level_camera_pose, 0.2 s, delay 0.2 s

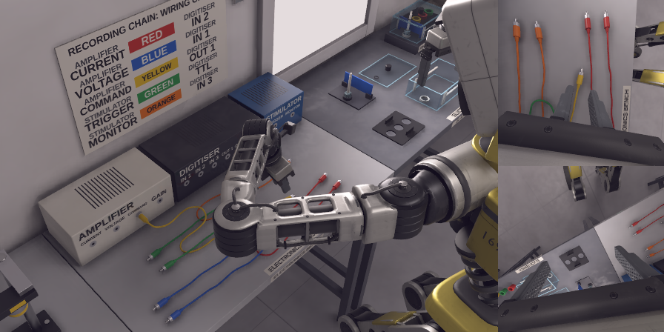R 461 733 1103, 0 100 0, -88 0 -48, 110. L 80 961 956, 29 94 19, 56 -1 -83, 27. Base. Camera 1821, 0 69 73, 100 0 0
R615683526500600500412500452110 L520740489529594519556499417027 B500500500

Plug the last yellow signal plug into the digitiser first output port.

L521744490529594519555500416027
